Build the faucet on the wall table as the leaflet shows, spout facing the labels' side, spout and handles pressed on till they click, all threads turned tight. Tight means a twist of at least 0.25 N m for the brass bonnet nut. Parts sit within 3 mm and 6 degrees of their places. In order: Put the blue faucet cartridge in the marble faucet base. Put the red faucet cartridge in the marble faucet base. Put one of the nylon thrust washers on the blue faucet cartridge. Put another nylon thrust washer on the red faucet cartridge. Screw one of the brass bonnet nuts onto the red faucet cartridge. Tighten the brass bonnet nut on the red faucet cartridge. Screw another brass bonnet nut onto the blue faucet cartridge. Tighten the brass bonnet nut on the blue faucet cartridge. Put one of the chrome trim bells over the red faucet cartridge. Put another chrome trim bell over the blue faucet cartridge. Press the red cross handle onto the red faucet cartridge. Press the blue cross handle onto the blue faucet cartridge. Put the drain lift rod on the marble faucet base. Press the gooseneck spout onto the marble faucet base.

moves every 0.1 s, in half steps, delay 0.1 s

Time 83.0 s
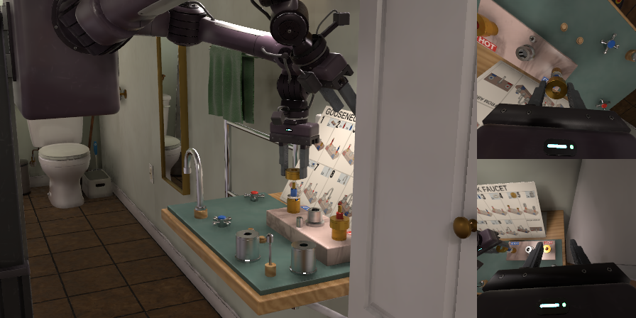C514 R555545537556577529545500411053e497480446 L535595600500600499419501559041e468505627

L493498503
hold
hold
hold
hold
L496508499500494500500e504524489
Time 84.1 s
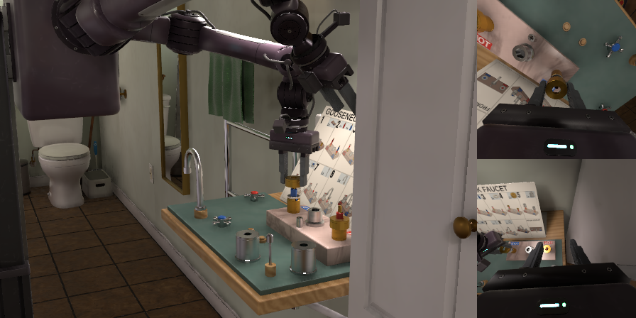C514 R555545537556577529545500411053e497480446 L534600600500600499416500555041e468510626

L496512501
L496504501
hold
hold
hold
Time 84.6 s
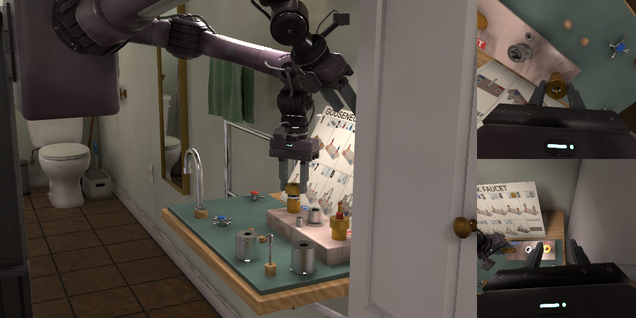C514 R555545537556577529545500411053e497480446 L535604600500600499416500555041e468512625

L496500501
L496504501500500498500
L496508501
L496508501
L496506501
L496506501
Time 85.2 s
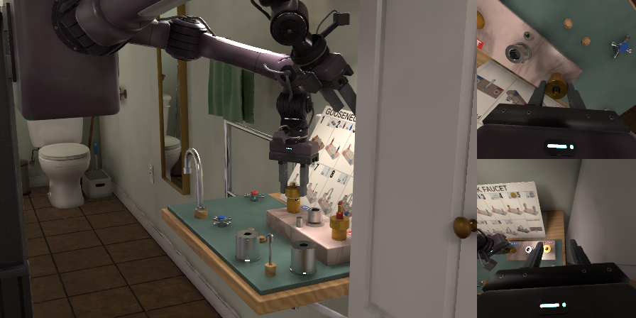C514 R555545537556577529545500411053e497480446 L535606600501600500416501555041e468513625

L496508501
L496508501
L496506501
L496506501
hold
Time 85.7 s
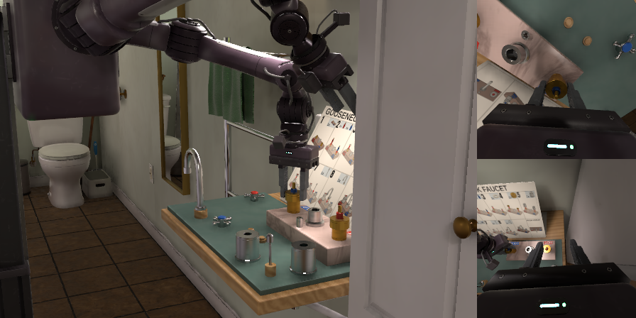C514 R555545537556577529545500411053e497480446 L535608600501600500416501555041e468515624

hold
hold
L496502501500534500500
L496502501500572500500
L496502501500592498500
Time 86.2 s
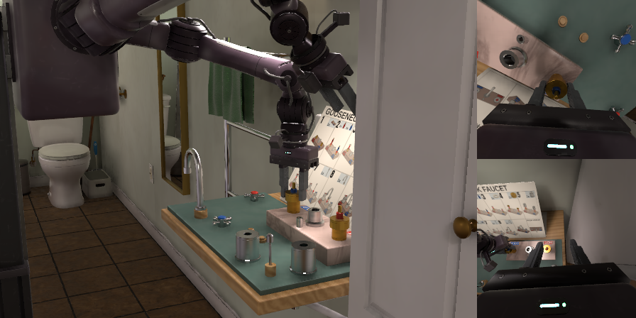C514 R555545537556577529545500411053e497480446 L535608600500600499434501575041e468514624

L496502501500604498500e508480491
L496502499500608500500
L496502499500608498500
L496502499500608498500
L496502499502610500500e508476479
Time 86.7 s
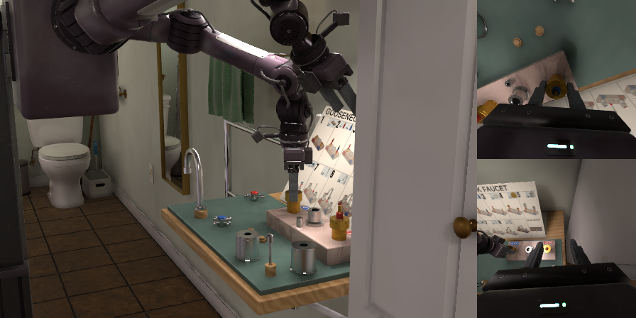C514 R555545537556577529545500411053e497480446 L535608601501600499518501598041e469509623

L496502499502610498500
L496502499502610498500
L496502499502610498500e504496489
L496502497500608498500e501508494
L496502497500608498500
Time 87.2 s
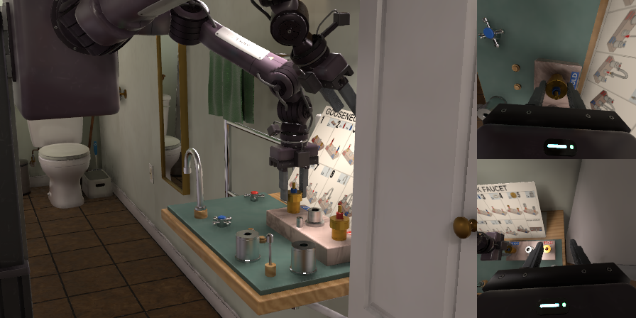C514 R555545537556577529545500411053e497480446 L535608601500600500594500534041e471503621

L496502497500610498500e502506492
L495502497500610498500e500514498
L495502497500608498500
L495502497500608498500e501500494
L495502497500610498500e500512498
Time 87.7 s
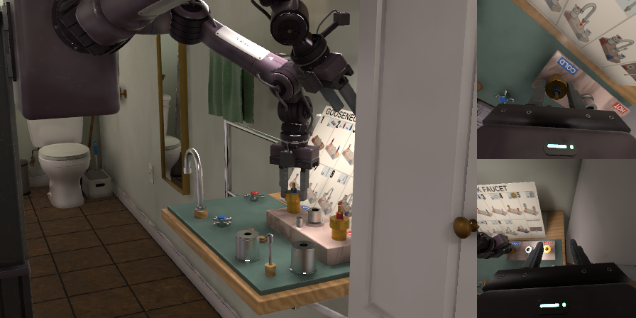C514 R555545537556577529545500411053e497480446 L535609601501600500571500429041e471502621

L494502499498610500500e503510496
L494502499500608500500e501508494
L492502498500608500500e501506494
L492500498500608500500e501508496
L492500498500610500500e503508495
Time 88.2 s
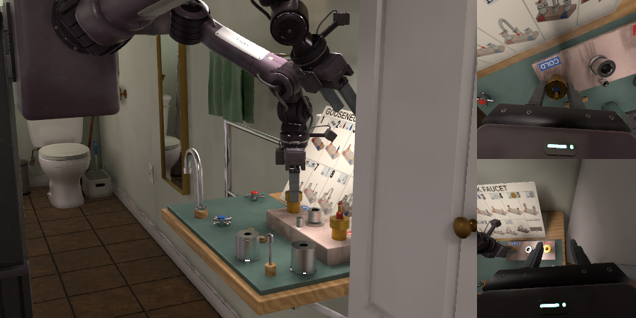C514 R555545537556577529545500411053e497480446 L535609600501600500485500401041e471503621

L494500501500610500500e502506492
L494500501500610500500e502504490
L494500501502608500500e500506488
L494500501502606498500e502502492
L494500501500606498500
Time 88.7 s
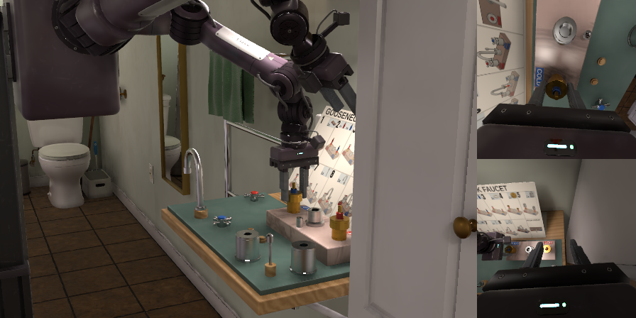C514 R555545537556577529545500411053e497480446 L535609600500600500407500464041e471503621

L496500501500608498500
L496500501500608498500
L496500501500608498500
L496500501500600498500
L496500501500562498500
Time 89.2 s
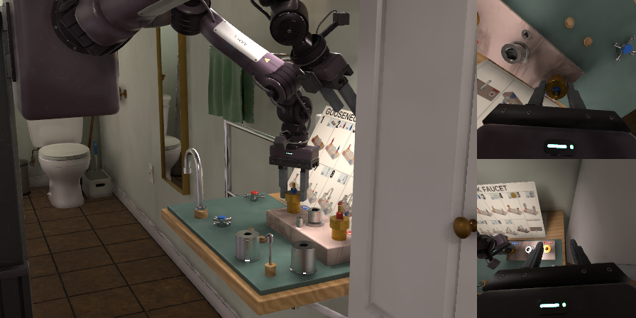C514 R555545537556577529545500411053e497480446 L535609600500600500427500568041e472495617

hold
hold
hold
L496500501500500500510
hold
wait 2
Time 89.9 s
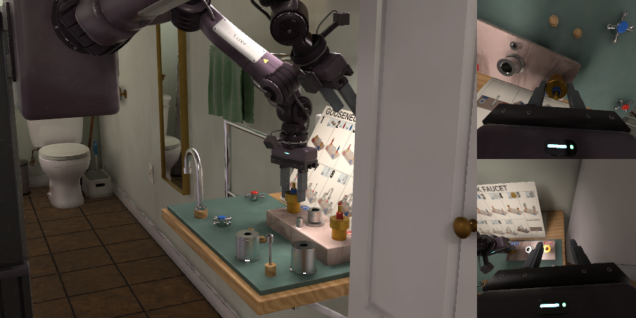C514 R555545537556577529545500411053e497480446 L535609600500600500433500575041e472494616

hold
hold
L498498500500476498500
L498498500498434498500
L498498502498406500500
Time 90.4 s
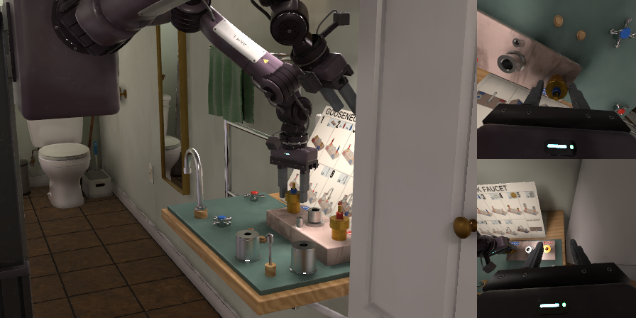C514 R555545537556577529545500411053e497480446 L535609600501600500423501564051e472495616

L497498504500398502500
L496498501500398500500e496542511
L496500501500398500500
L495500503500400500500
L496498501500400500500
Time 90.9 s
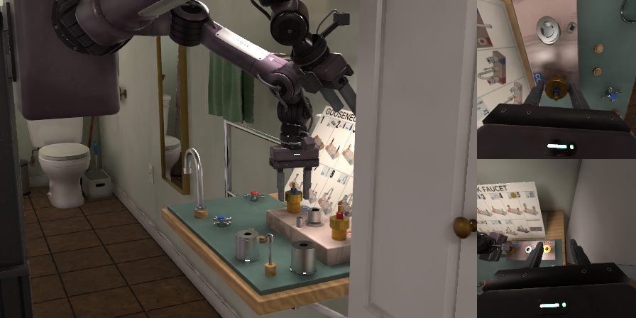C514 R555545537556577529545500411053e497480446 L535609600500600500404500472051e471503621

L494498501498398500500
L496498501498398500500
L496498501500398500500
L496500499500398500500
L496500499500400500500
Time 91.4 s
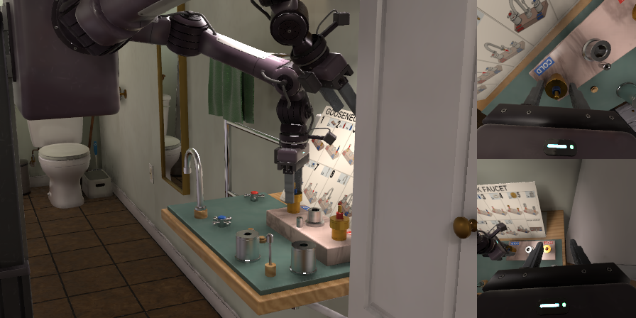C514 R555545537556577529545500411053e497480446 L535609600501600500471500404051e469510623

L496498501500400500500
L496498501498398500500
L496498501498398500500
L496498501500398500500
L496498501500398500500
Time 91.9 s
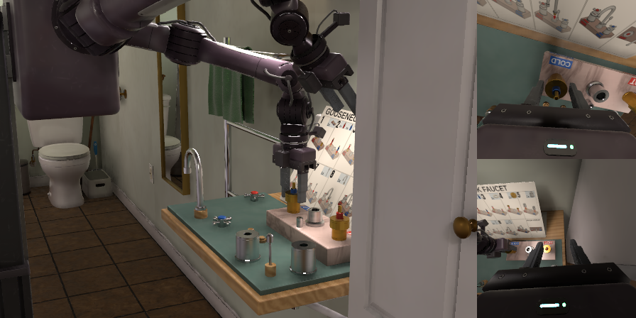C514 R555545537556577529545500411053e497480446 L535609600501600499563499422051e468516624

L496498501500398500500
L494500501500398502500
L496498499498400500500
L496498501498400500500
L496498501500398500500e500506490
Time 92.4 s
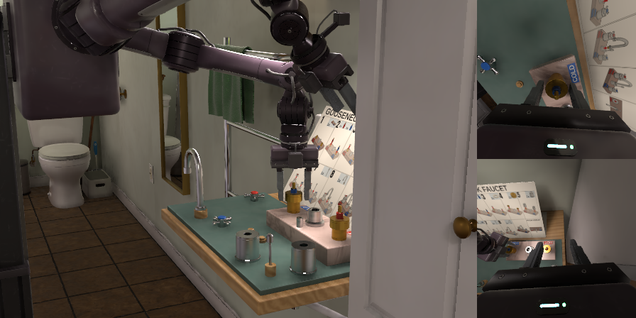C514 R555545537556577529545500411053e497480446 L535609600501600500600499510051e467521623

L494500501500398500500
L496498499500398500500
L496498501498398502500
L496498501498398500500
L496498501500398500500
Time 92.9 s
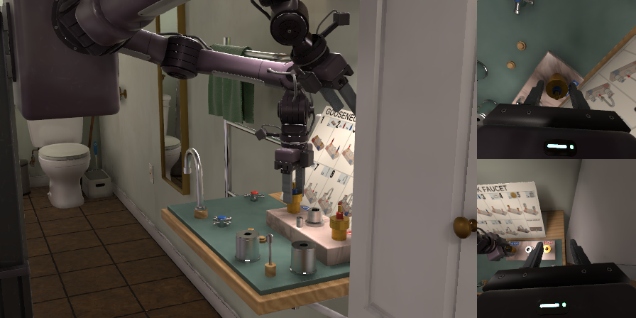C514 R555545537556577529545500411053e497480446 L535609600500600499547500588051e466524623

L494498501500398500500
L494498501498398500500
L496498501498398500500
L496498501500398502500
L496498499500400500500
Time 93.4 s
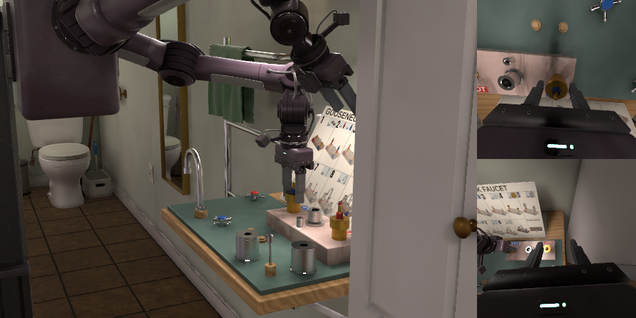C514 R555545537556577529545500411053e497480446 L535609600501600500452501588051e464528622

L496498499500400500500
L496498501498422500479
L496498501498462500500
L493500503500490500500
hold
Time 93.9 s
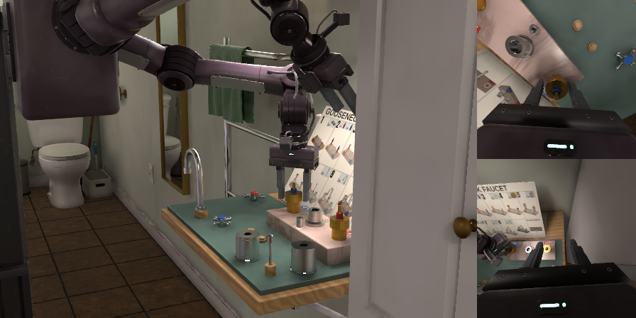C514 R555545537556577529545500411053e497480446 L535609600500600499408501540051e464531621

hold
hold
L496498501500500500500
hold
hold
L496498501500508500500
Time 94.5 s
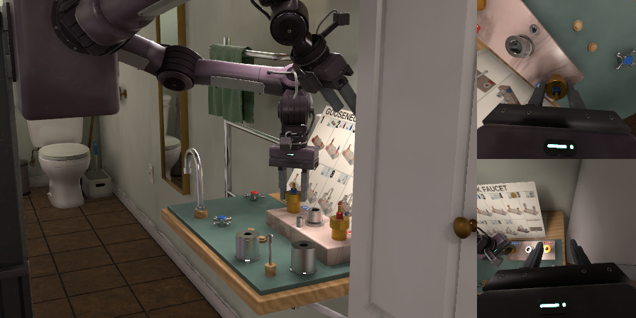C514 R555545537556577529545500411053e497480446 L535609600501600500408501540041e464531621

L496498501500522500500
L496498501500556500500
L496498501500590498500
L496498501500604498500
L496498501500608498500
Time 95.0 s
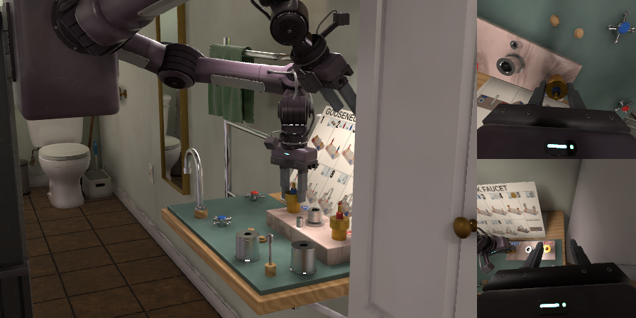C514 R555545537556577529545500411053e497480446 L535609600500600499440501580041e464530621

L496498499500608498500
L496498499500608498500
L496498499500608498500
L496498499500608498500
L496498499502608498500
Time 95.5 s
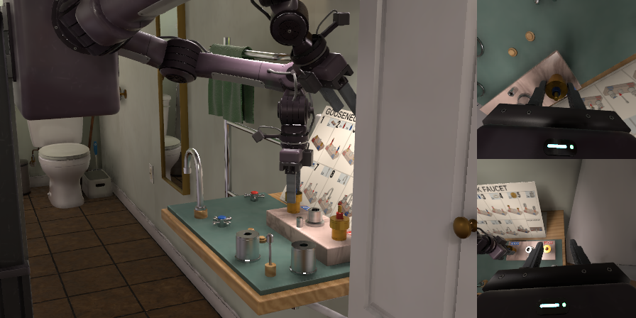C514 R555545538556577529545500411053e497480446 L535609601500600499539501592041e465526622

L496498499502606498500
L496498499500606498500
L496498499500608498500
L496498499500608498500
L496498499500608498500
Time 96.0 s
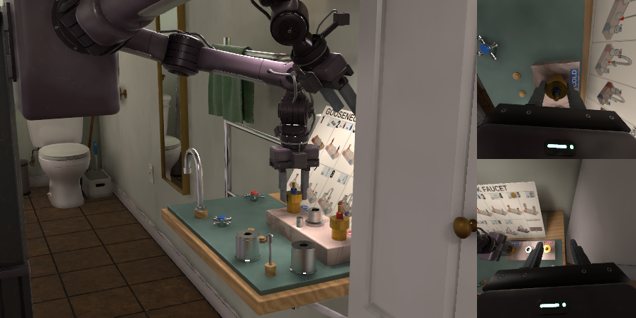C514 R555545537556577529545500411053e497480446 L535609601500600499599500514041e466523623

L496498499501608496500e508478500
L494498499501608496500
L494498499500608498500
L494498499498608498500
L494498499500608498500
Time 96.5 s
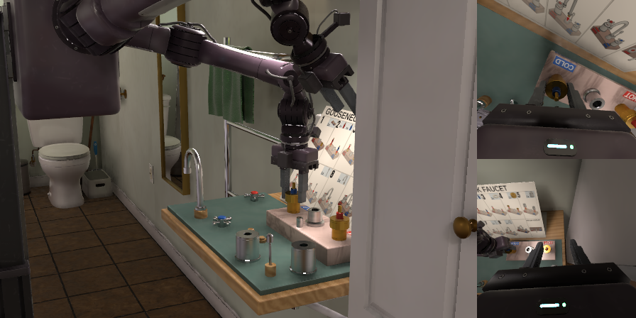C514 R555545537556577529545500411053e497480446 L535609601500600500562500422041e468517623

L494496499500608498500
L494496499500606500500
L494496499500606500500
L494496499500608500500
L494496499500608500500
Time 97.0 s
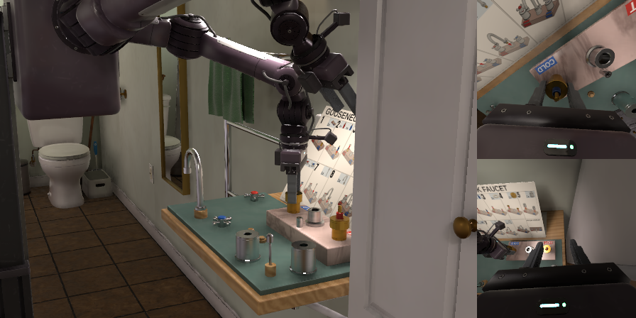C514 R555545537556577529545500411053e497480446 L535609600501600500464500407041e469512623

L494496499500608500500
L494498501500608498500
L494498501500608498500
L494498501502608498500
L496498501502606498500
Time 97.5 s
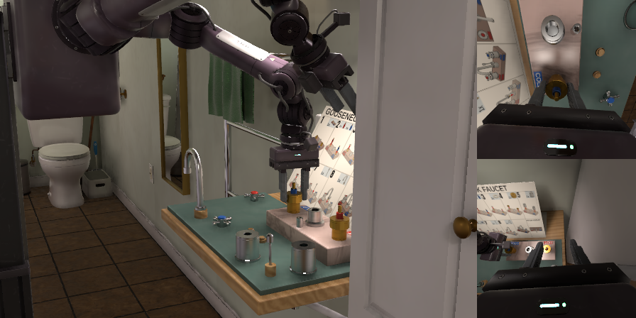C514 R555545537556577529545500411053e497480446 L535610600500600499401500484041e470505622

L496498501500606498500
L496498501500602498500
L496498499501594496500e505468476
L496496499500564498500
L496496499500526498500
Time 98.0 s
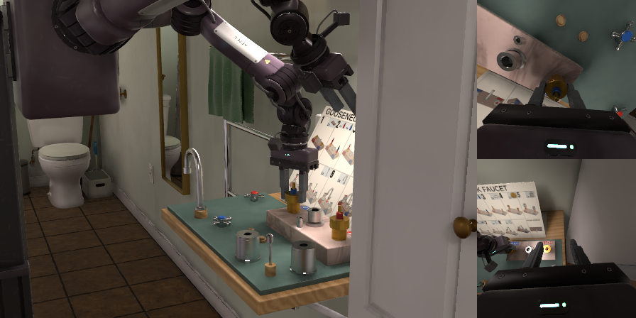C514 R555545537556577529545500411053e497480446 L535610600500600500429500570041e472497617

hold
hold
L496496499500500500510
hold
hold
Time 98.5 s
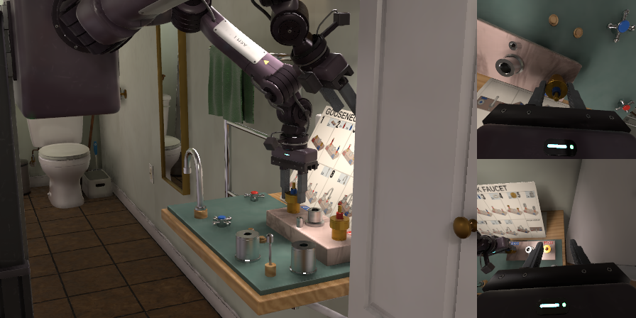C514 R555545537556577529545500411053e497480446 L535610600500600500434500575041e472495616

hold
L498498502500496500500
L497498504498468500500
L496500501498426500500
L497500504500404500500
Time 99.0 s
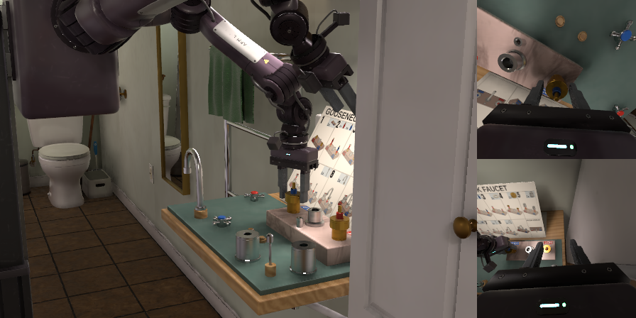C514 R555545537556577529545500411053e497480446 L535609600500600499421501561051e472496617

L498498502500400500500
L496498499500398500500e496540509
L494498501500398500500
L495498503500400500500
L497498504500400500500
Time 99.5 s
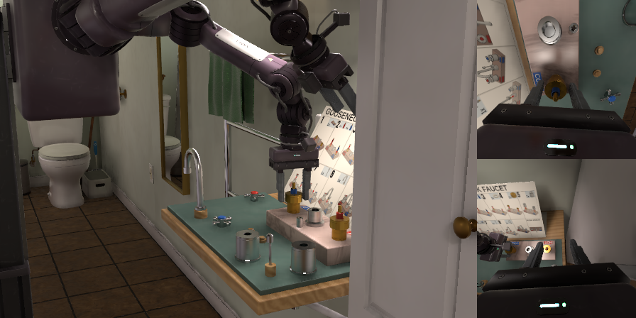C514 R555545537556577529545500411053e497481446 L535609600501600500405501468051e471504621

L494500501498398500500
L496498501498398500500
L496498501500400500500
L496500499500400500500
L496498499500398500500
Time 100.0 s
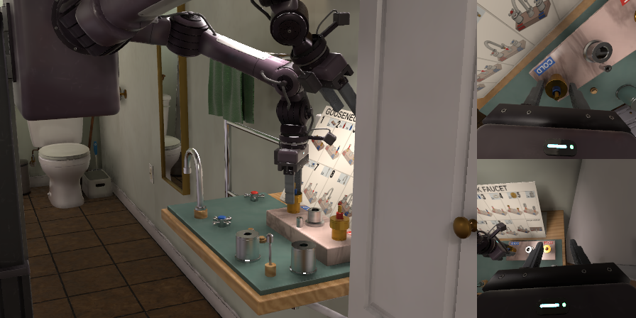C514 R555545537556577529545500411053e497480446 L535609600501600500473500404051e469511623

L496498501500398500500
L496500501498400500500
L496498501498400500500
L496498501500398502500
L496498501500398502500
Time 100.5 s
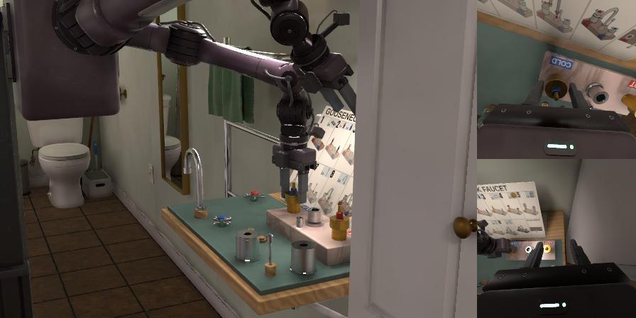C514 R555545537556577529545500411053e497481446 L535609600501600500565499424051e468516624

L496498499500400500500
L494498501500400500500
L494498501500398500500
L494500501500398500500
L496498501500398500500
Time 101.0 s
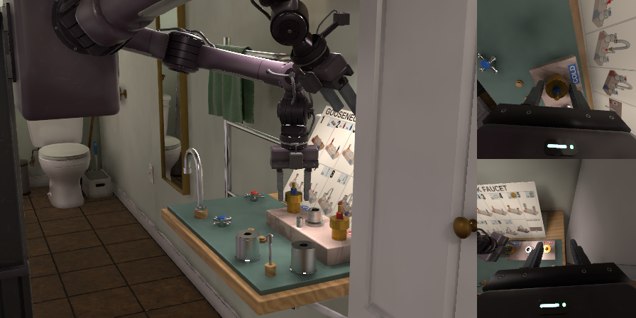C514 R555545537556577529545500411053e497481446 L535609600500600500597500522051e466522623

L496498501498398500500
L496498501498398500500
L496498501500400500500e502504488
L496498501500400500500
L496498501500398500500
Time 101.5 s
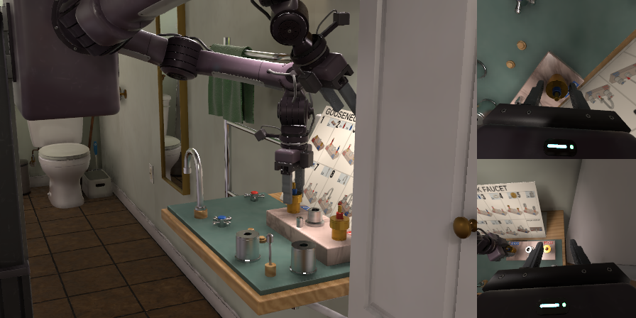C514 R555545537556577529545500411053e497480446 L535609600501600500545500589051e466525623

L494500501498398500500
L496498499498398500500
L496498501500398500500
L494498501500400502479
L496498499498430500500
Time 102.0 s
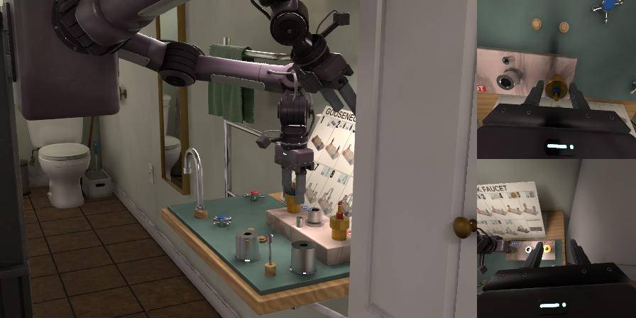C514 R555545537556577529545500411053e497480446 L535610600500600500450500587051e464528622

L496498499500470500500
hold
hold
hold
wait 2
L496498501500540498500
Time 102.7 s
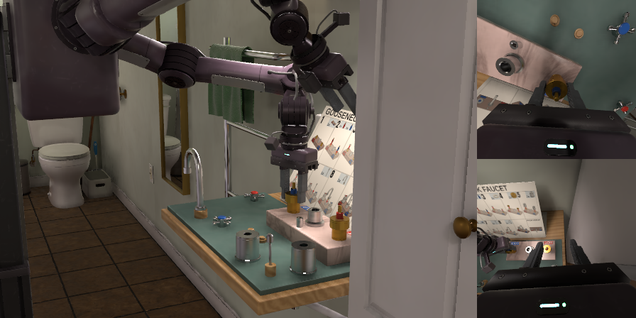C514 R555545537556577529545500411053e497480446 L535610600500600500432500573041e464529621

L496498501500580498500
L496498501500598498500
L496498499500604500500
L496498499500606500500
L496498499500608500500
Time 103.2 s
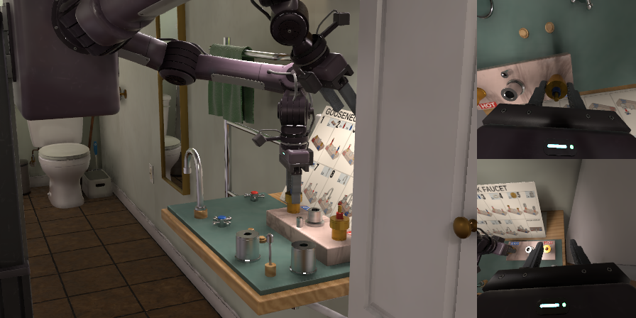C514 R555545537556577529545500411053e497480446 L535610600500600500505500600041e465527622

L496498499500608500500
L496498499500608498500e511480498
L496498499500608498500
L496498499500608498500
L496498499500606498500
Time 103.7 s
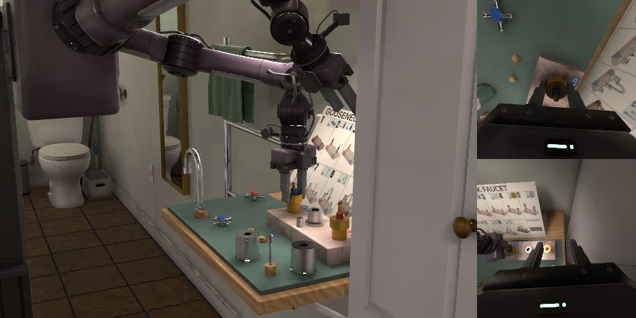C514 R555545537556577529545500411053e497480446 L535610601500600500584500555041e466523623

L496498497500606498500
L496498497500608498500
L495498497500608498500
L495498497500608498500
L495498497500608498500
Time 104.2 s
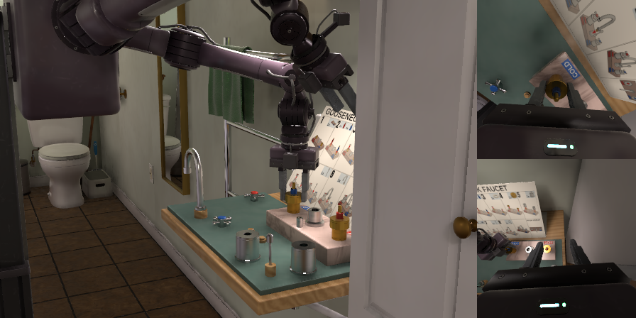C514 R555545537556577529545500411053e497480446 L535610601500600500590500456041e468519623

L494498499500608498500
L494498499500608498500
L494498499500608498500
L494498499500608500500
L494498499500608500500e507474487
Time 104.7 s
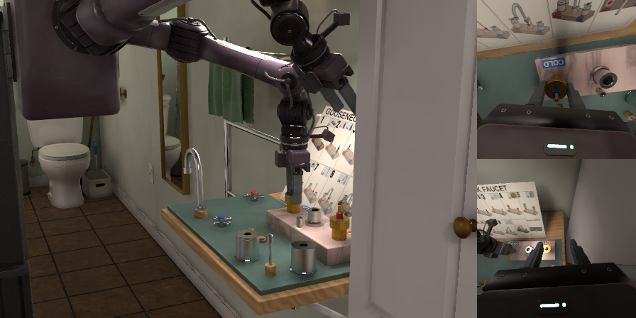C514 R555545537556577529545500411053e497480446 L535610600501600500508500400041e469514623

L494498499500608500500
L494498499500606500500
L494498501500606498500
L494498501500608498500
L494498501502608498500
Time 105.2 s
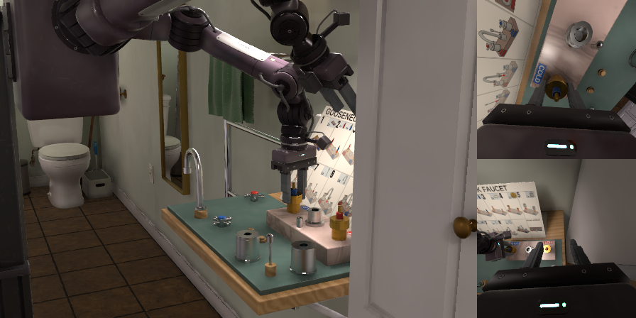C514 R555545537556577529545500411053e497480446 L535610600500600499418500443041e470506622

L494498501502608498500
L496498501500604498500
L496498501500588498500
L496498501500572498500
L496498501500568498500
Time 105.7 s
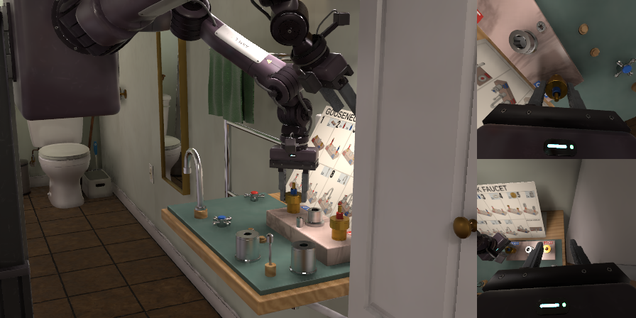C514 R555545537556577529545500411053e497480446 L535610600500600499406500535041e471499619

L496498501500564500500
L496498501500540498500
L498498502500514498500
hold
hold
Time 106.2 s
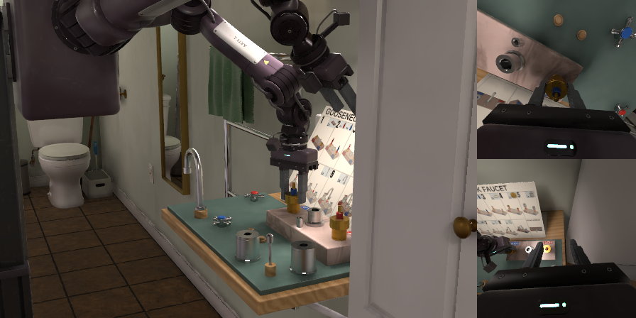C514 R555545537556577529545500411053e497480446 L535610600500600500428501569041e472496617

L496498501500504498512
hold
L496498501500504500500
hold
hold
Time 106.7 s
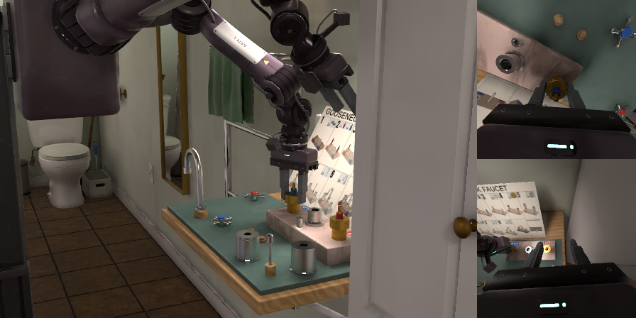C514 R555545537556577529545500411053e497480446 L535610600500600500428501570045e472496617

hold
hold
hold
R492516500500492500500 L498488502500482500500
R484538501500482500503 L496476501500458500500
R476562499500472500500e484552470 L496462499500434500500
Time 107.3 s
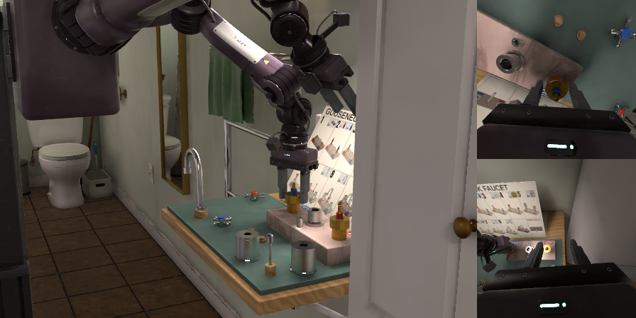C514 R555547537555578530548500412053e496482445 L535609600500600500425500566053e472496617

R468580498500466500504e478560467 L496452501500416500500
R464592499500460500500e477558471 L494442507498406498500
R464600499500456498506e480546478 L490434518499404496500
R462602498500456498500e485536485 L477436554502414488500
R460602498500456500500 L465438591506426481500
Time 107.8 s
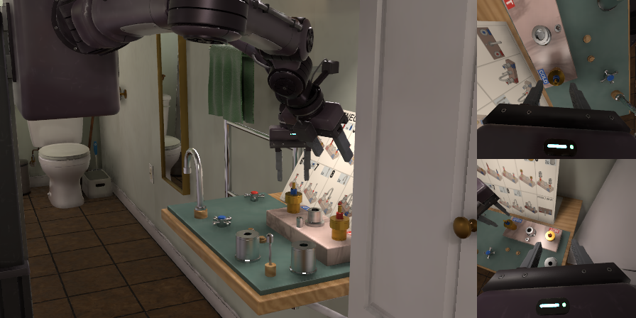C514 R547570537542578546574500433059e490496437 L534595602502600500400502493053e469491626

R460602498500454500500 L458440606505432476500
R462600498500456500503 L460440606501432474500
R464594495500460500500 L460440604499432473500
R469582494502464500500e522532521 L461438600498432471500e459492541
R475562495502472500500e517532516 L461440600494434468500e407486567
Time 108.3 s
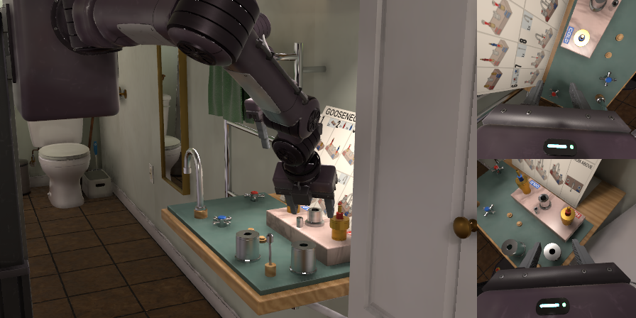C514 R537598536520578559595500468062e493501439 L524578629522597511430523432053e448483654

R483542494500482500500 L458438604491436465500
R489516502 L456438605489438465500
L458440606487438465500
L460438604483440462500
L461440602481442461500
